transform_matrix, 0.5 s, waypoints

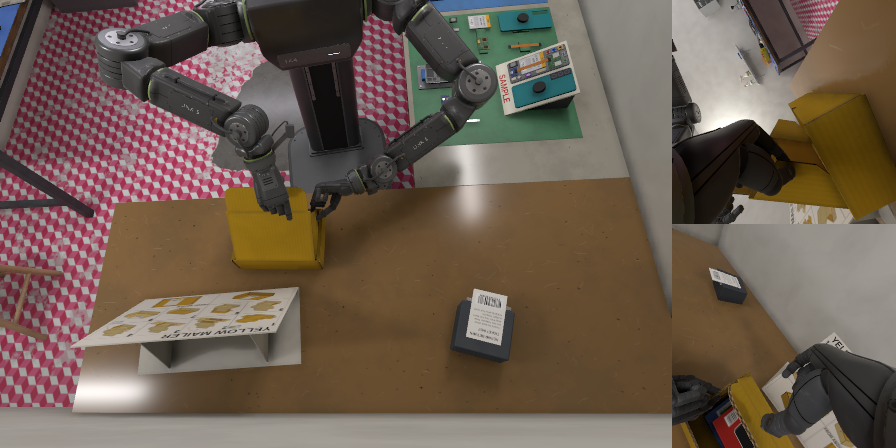R 559 -102 241, 0 0 -100, 98 20 0, 34, tips 12 7 104, 13 71 106, 5 36 62, -9 33 55, -18 33 50. L 542 -49 115, 80 -56 -23, 56 83 -9, 0, tips 13 -35 102, 14 -44 103, 5 -38 53, -9 -36 47, -18 -35 42. Base. Camera 976 56 1089, -38 -6 -92, 11 99 -11
right matrix: -0.197 0.980 0.003 0.559 0.980 0.197 -0.003 -0.102 -0.003 0.003 -1.000 0.241; gripper: 0.034; thumb: 0.012 0.007 0.104; index: 0.013 0.071 0.106; middle: 0.005 0.036 0.062; ring: -0.009 0.033 0.055; little: -0.018 0.033 0.050
left matrix: -0.239 0.556 0.796 0.542 0.052 0.826 -0.561 -0.049 -0.970 -0.093 -0.226 0.115; gripper: 0.000; thumb: 0.013 -0.035 0.102; index: 0.014 -0.044 0.103; middle: 0.005 -0.038 0.053; ring: -0.009 -0.036 0.047; little: -0.018 -0.035 0.042
base: 0.000 0.000 0.000

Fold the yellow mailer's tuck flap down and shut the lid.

right matrix: -0.197 0.980 0.002 0.533 0.980 0.197 -0.002 -0.097 -0.002 0.002 -1.000 0.203; thumb: 0.012 0.008 0.104; index: 0.012 0.071 0.106
left matrix: -0.242 0.557 0.794 0.543 0.047 0.825 -0.564 -0.049 -0.969 -0.099 -0.226 0.115; thumb: 0.017 -0.056 0.091; index: 0.020 -0.019 0.086; middle: 0.005 -0.038 0.052; ring: -0.008 -0.034 0.048; little: -0.018 -0.034 0.043
